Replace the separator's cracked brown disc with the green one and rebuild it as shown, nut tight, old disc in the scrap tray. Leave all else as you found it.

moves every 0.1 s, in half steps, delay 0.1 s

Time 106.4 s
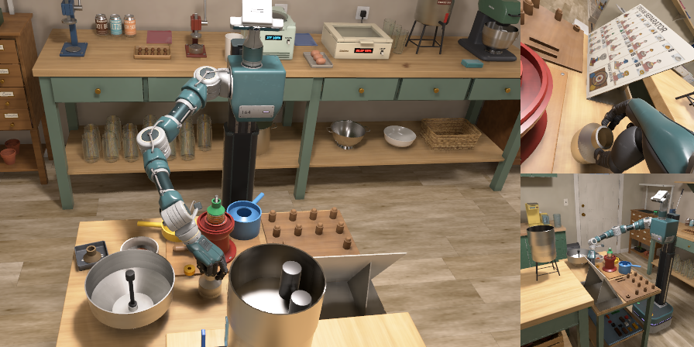C534 R483786529500600500594500466037t515521624i524572625m507573625r490540567l479539560e428722608

Rt500499500i500500499m500496500
Rt500502499i500498499m499500500r500500499
Rt500508498i499495499m500498499r500500498l500500498
Rt501515497i499493499m500496498r500500497l501500497
R502486504t501518496i499491498m500493497r500500497
R502474504m500493498r500500497l501501497
R502468502i499490498r500500497
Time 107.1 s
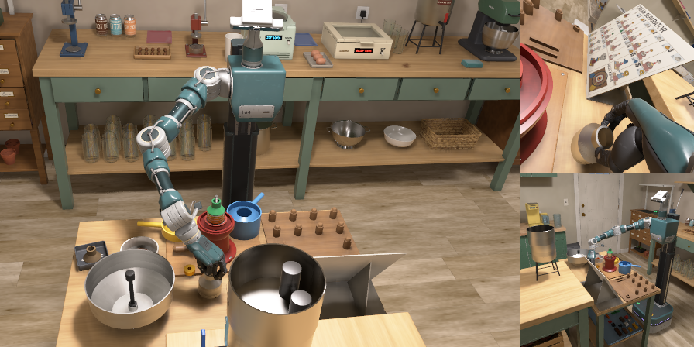C534 R483785529500600500594500466032t515523624i524570625m507570625r490540564l479539558e428721608

R502468502r500500497l501500498
R502480502r500500497l500500498
Rt502517496l500500498
Rr500501497l500500498
R502496504l500501498
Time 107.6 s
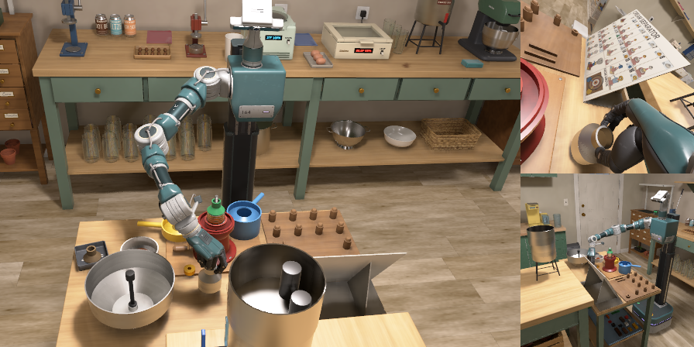C534 R483779529500600500594500466032t515523624i524569625m507570625r490540560l479540554e427719608

R502496504
R502494502m499493498r500501498
R502474502
R502450502l500501499
R502422504r499501499e491464493
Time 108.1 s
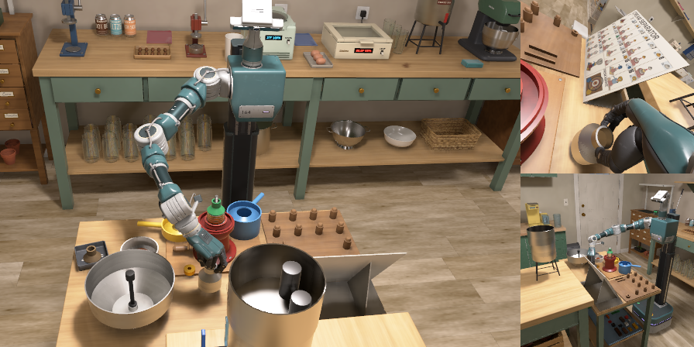C534 R483778529500600500594500466032t515523624i524569625m506569625r490541557l479541552e426718608

R502406504e491456493
R502394504e493454493
R501394506e494456495
R501394514e490454499
R502396526502500500500
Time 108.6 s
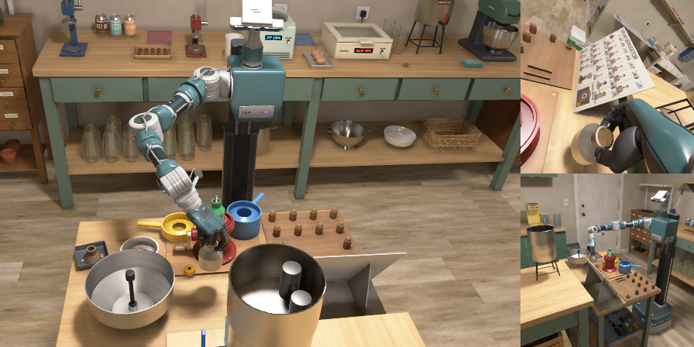C534 R483753529500600499594500466032t515523624i524569625m506569625r490542556l478542551e423707608

R502404544
R503412560
R501424574500500498500
R503436585
R502446593502500498500
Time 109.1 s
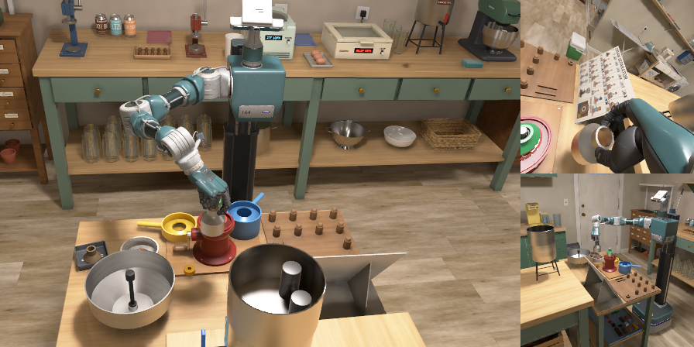C534 R483729541500600500594500466032t515523624i524569625m506569625r490542556l478542551e414698613

R504450595
R503452597502500498500
R504460593
R502504566502500498500e469496535
R503552536e475508528
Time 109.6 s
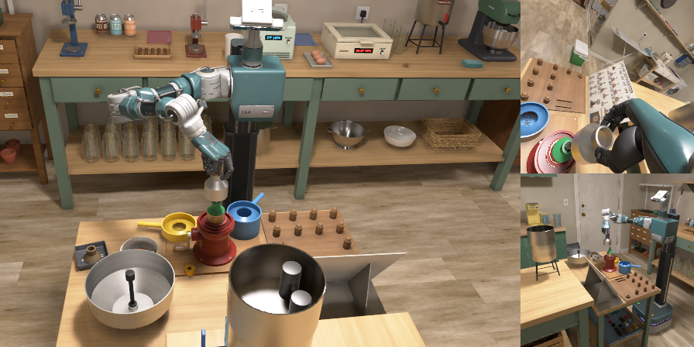C534 R483716566502600500594499466032t515523624i524569625m506569625r490542556l478542551e402695623

R503578514
R502582504
R502566502
R502546502
R502522502t503517497i498490498r500501500
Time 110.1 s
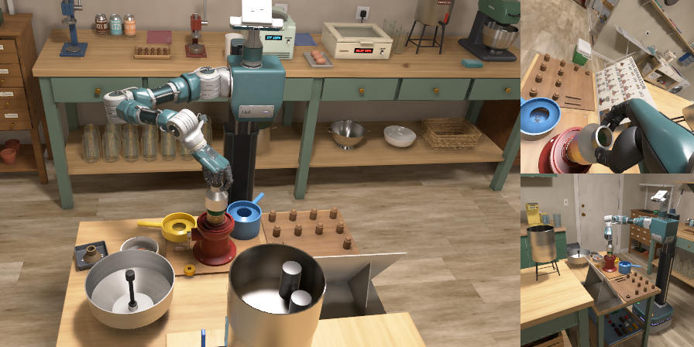C534 R483733571502600502594499466032t515523624i524569625m506569625r490542556l478542551e398700628

hold
hold
R502498502
R502502502
R502514502502500500500
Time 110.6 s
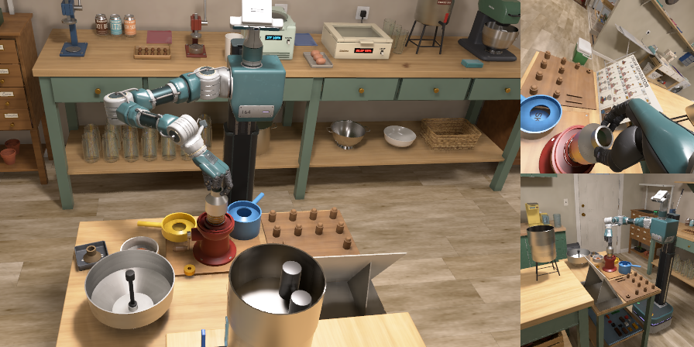C534 R483737571502600502594498466032t516523625i523570626m506569625r490543556l478542551e398701629

R502528500504498500500
R502536500
R502536502t500516496
R502530504
R502520502
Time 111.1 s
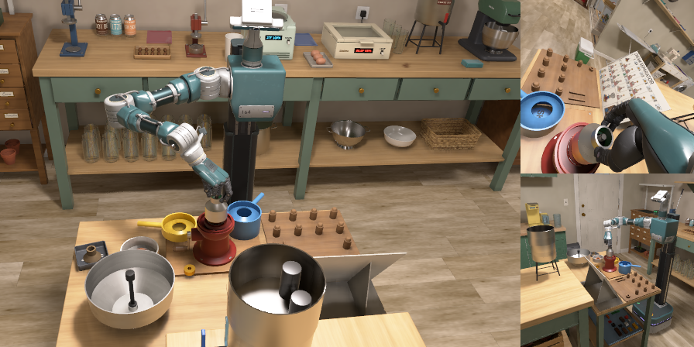C534 R483744570502600504594499467032t516523625i523570626m506569625r490543556l478542551e398703629

R502510502
R502502502
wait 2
Rt500508498i499495499m500497499
Rt499500500i500499500m500499500
Rt500499500i500501500m500501500
Rt500499500i500502500m500502500
Rt500498500i500503500m500503500
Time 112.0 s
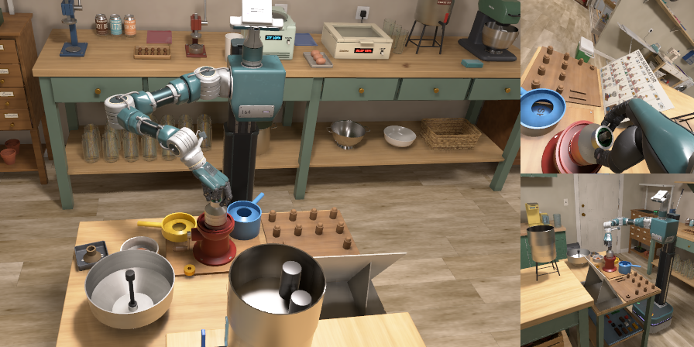C534 R483747570502600503594499467034t515521624i523570626m506570625r490543556l478542551e398704629

Rt500498500i500503500m500503500
Rt500496500i500505500m500505500r500498503l501498502
Rt500497500r500497504l501498503
Rr500498506l500498505
Rl500499504
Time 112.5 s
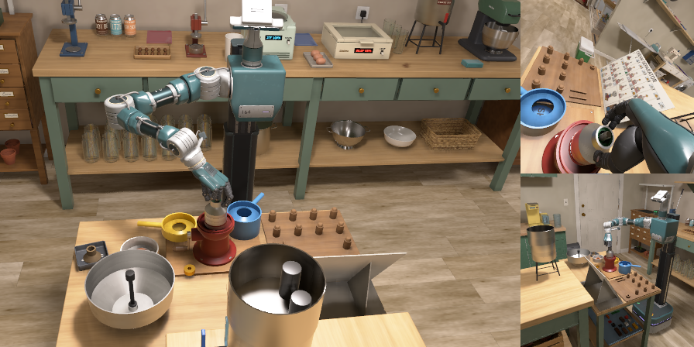C534 R483747570502600503594499467044t515517624i523576626m506576625r490541559l479540554e398704629

R502486502t500497500i500503499m500503500
R502464504r500500502l501500502
R496456496r500500502e500484498
R486466479r500500502l501500502e505484492
R471494459500500502500r500500502l500500502
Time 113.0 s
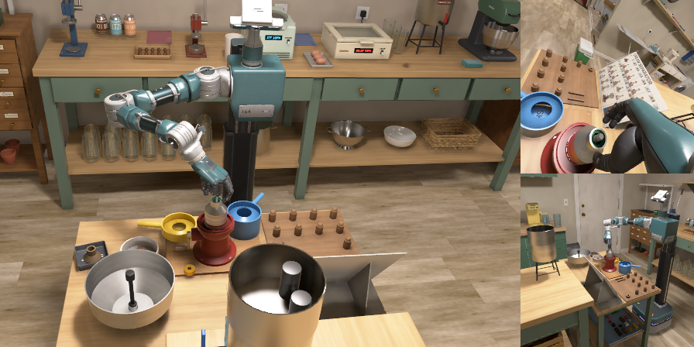C534 R482740569502600503594499467050t515514624i523580625m506579625r490540564l479539558e398702629

R461534446498500502500r500500502
R457560440496502502500
R455570438
R461574444498500502500
R466582453498500504500
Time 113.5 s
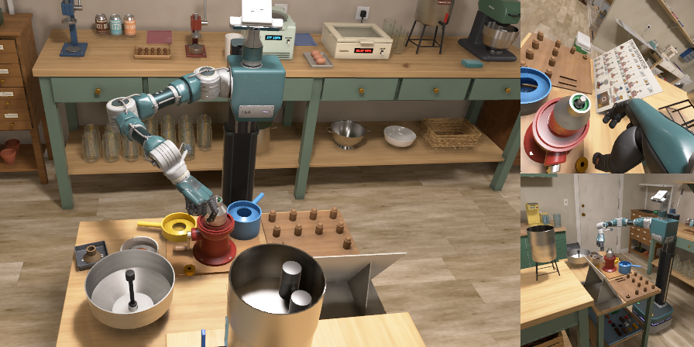C534 R471752554501600502594499466050t515514624i523580625m506579625r490540566l478539560e401705626

R473590463496500502500
R480596474496500502500e517532489
R489598485e519536490
R497596492e519538494
R500584500e517534493
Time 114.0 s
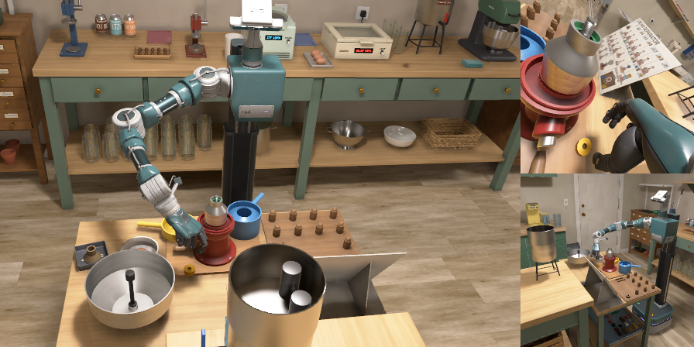C534 R466778545500600500594500466050t515514624i523580625m506579625r490540566l478539560e406714623

R500560502
R502534502
R502514502
hold
hold
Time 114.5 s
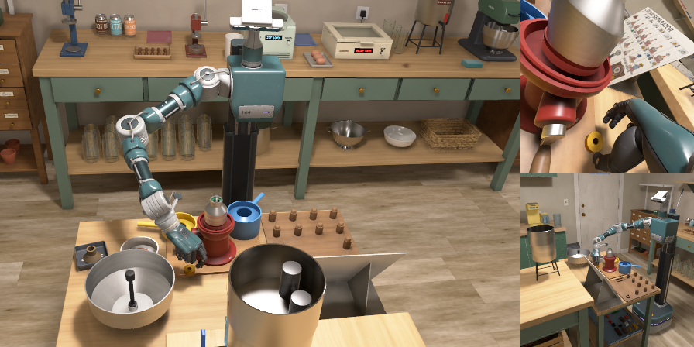C534 R465790545500600500594500466050t515514624i523580625m506579625r490540566l478539560e408720622

hold
R502516502t500502500
R500532502t501507499i500497500m500497499r500500499l501500499
R502538502t500502500i500500501m501500500r500499500l501500500
R502530500t500506499i500497500m500497500r500500499l500500499
R502520502t500501500i500498500m500499501r500500501l500500501
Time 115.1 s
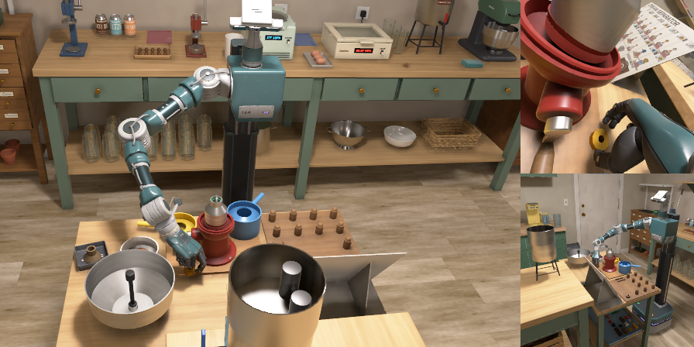C534 R465796545500600500594500466045t515518624i523579625m506578625r490540566l479539559e410722622

R502510502t500504501i500495500m500496501
Ri500495500m500496500
Rt500503500i500495500m500495500
Rt500500499i500495500m500495500
Ri500495500m500495500
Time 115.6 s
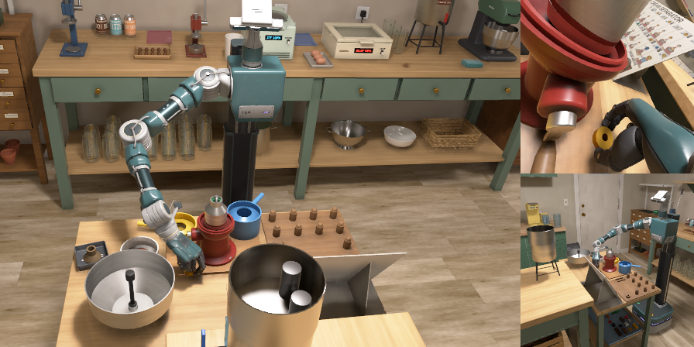C534 R465799545500600500594500466035t515522625i523572625m506572625r490540566l479539560e411724621

Ri500495500m500495500
Rt500499500i500495500m500495500
Ri500499500m500499500
Rt500507499i500498499m500499499r500500499l500500499
R500496502t501513498i500497499m500497498r500500497l501500497
R502488502t501516497i499494498m500494497
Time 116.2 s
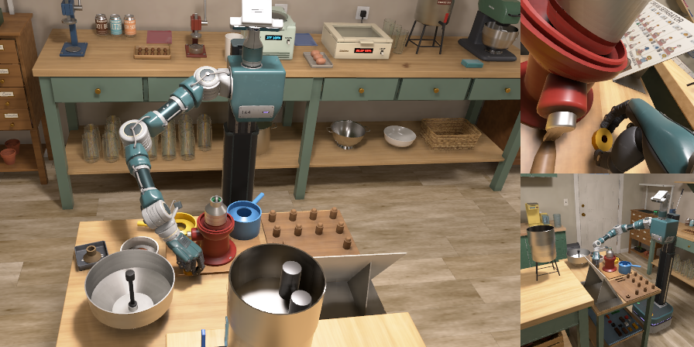C534 R465799545500600500594500466034t515519624i524568625m506568626r490540566l479539560e411724621

R502478502r500500497
R502474504i499492499m500492498r500500497l501500497
R502476504i499492498m500493498
R502484502r500500497
Rt501514497i499493498r500500497l500500498
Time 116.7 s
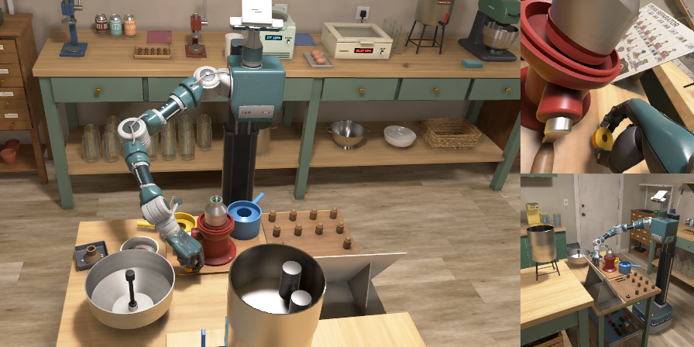C534 R465794545500600500594500466031t515522624i524567625m506567625r490540562l479539555e409722622

hold
Rr500501497l500500498
R504494502
R518480502500494500500
R536462499500486500500r499501499l500501499
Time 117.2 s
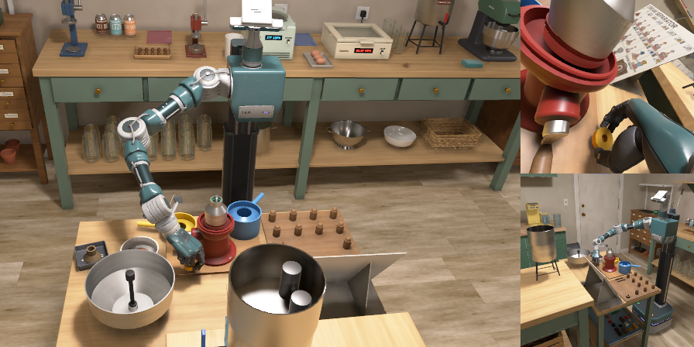C534 R466793545500600500594500466031t515522624i524567625m506567625r490541558l479539553e409722622

R556444497500478500500e527482470
R569430496500474500500e536476461
R575422497500470502500r500501499l500501499
R574418501500468502500
R566414508500468500500
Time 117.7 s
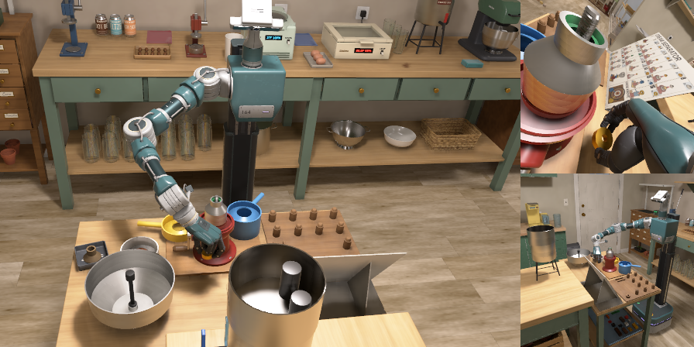C534 R482776544499600500599501489031t515522624i524567625m506567625r490542557l478541551e416717614

R555410519500466500500
R537406535500464500500e518464480
R520404548500464500500e501462492
R497410560500466500500e486464501
R482416567502468500500
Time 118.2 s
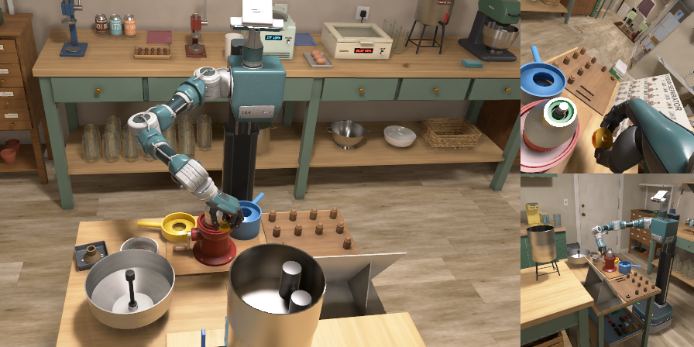C534 R492752551500600499598500521031t515522624i524567625m506567625r490542556l478541551e422708609

R474420570502468500500
R474426570502470500500
R474448564502474500500
R479474554502478500500
R487508533502486502500
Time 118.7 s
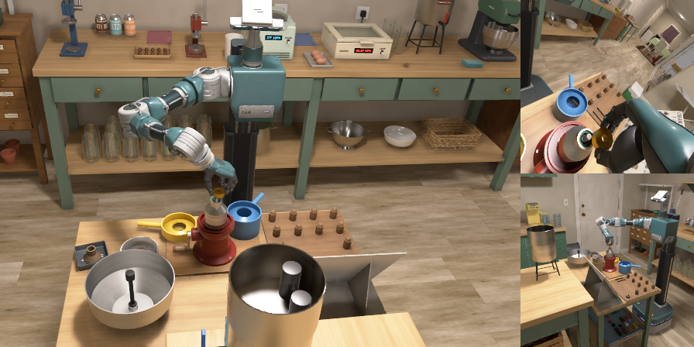C534 R485734568500600500588500547031t515522624i524567625m506567625r490542556l478541551e414702613

R497530512e493504505
R500526502500500500500e496502504
Re498502502
hold
hold
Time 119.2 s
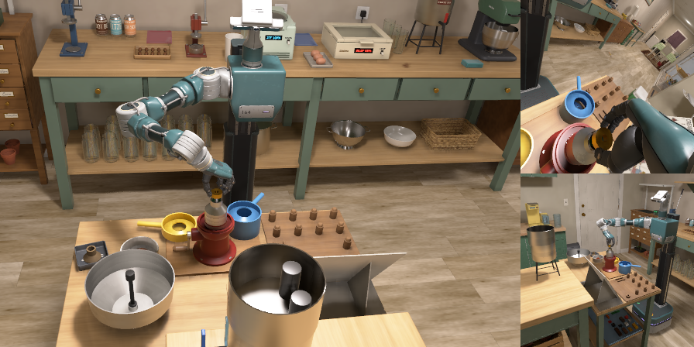C534 R484739571500600500586500550031t515522624i524567625m506567625r490542556l478541551e412702615

R504502502
R504508502502500498500
R502510502
R502510502
R502506504
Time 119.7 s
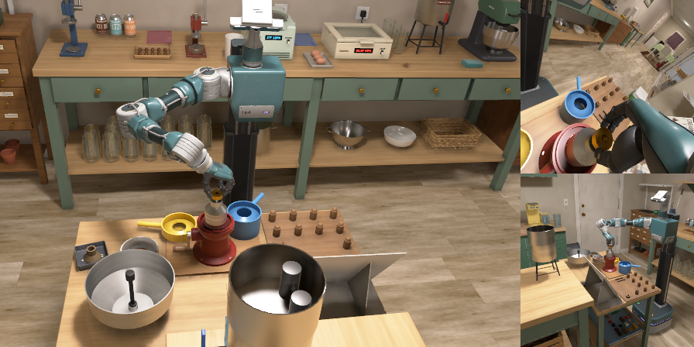C534 R484740571501600501586499550031t515522624i524567625m506567625r490542556l478541551e412703615

hold
hold
R502500502500546500500
R502500502500590500500
R500500504498608498500t502515497m500495499r500501499l500501500
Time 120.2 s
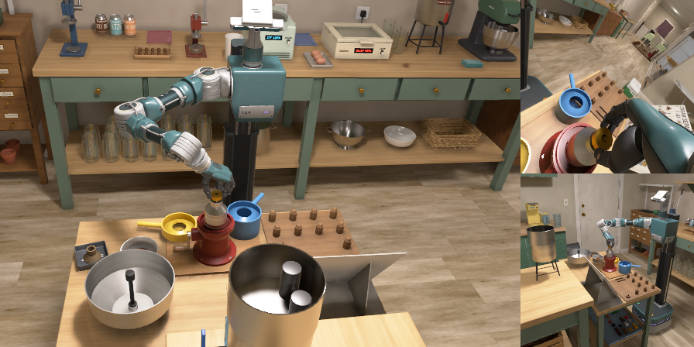C534 R484741571500600501595500530030t515521624i524567625m506567625r490542556l478541551e409704617

R502500504498602498500t502511498i499495499m500496499e447482558
R502498504500564498500t502504500i500498500m500498500r500501500
R502498504500524498500t501499500i500501500m500500499r500499500l500499500
Rt501498500i500501500m500500499
R502500504t502498500i500502500m500501500r500499500
